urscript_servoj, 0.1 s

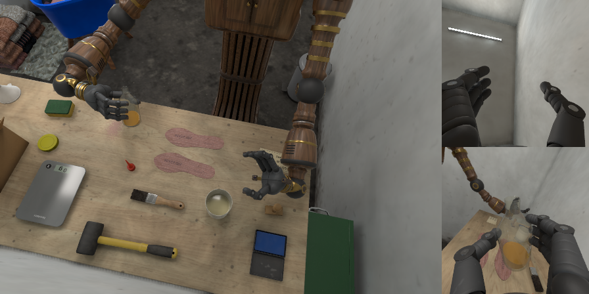R joints 11 43 79 135 -89 -26, 523 -317 245, 15 99 5, 86 -16 48, 48, tips 0 -34 144, 23 26 146, 0 31 146, -23 31 146. L joints 36 3 37 -47 95 -4, 657 93 238, 15 -75 64, 98 3 -19, 88, tips 0 54 145, 23 -52 146, 0 -51 147, -23 -52 147. Torso joints 879. Camera 915 27 936, -42 -4 -91, -20 98 4
servoj([0.1897, 0.7542, 1.3790, 2.3583, -1.5478, -0.4549]) # right
rq_move(159) # right
set_thumb([0.000, -0.034, 0.144]) # right
set_index([0.023, 0.026, 0.146]) # right
set_middle([0.000, 0.031, 0.146]) # right
set_ring([-0.023, 0.031, 0.146]) # right
servoj([0.6272, 0.0475, 0.6389, -0.8197, 1.6523, -0.0773]) # left
rq_move(78) # left
set_thumb([0.000, 0.054, 0.145]) # left
set_index([0.023, -0.052, 0.146]) # left
set_middle([0.000, -0.051, 0.147]) # left
set_ring([-0.023, -0.052, 0.147]) # left
set_torso([0.879])

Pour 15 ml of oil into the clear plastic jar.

servoj([0.1544, 0.8380, 1.3111, 2.3502, -1.6192, -0.6372]) # right
rq_move(189) # right
set_thumb([0.000, -0.015, 0.140]) # right
set_index([0.023, 0.017, 0.143]) # right
set_middle([0.000, 0.020, 0.144]) # right
set_ring([-0.023, 0.018, 0.144]) # right
servoj([0.6284, 0.0469, 0.6367, -0.8199, 1.6532, -0.0779]) # left
rq_move(77) # left
set_middle([0.000, -0.052, 0.147]) # left
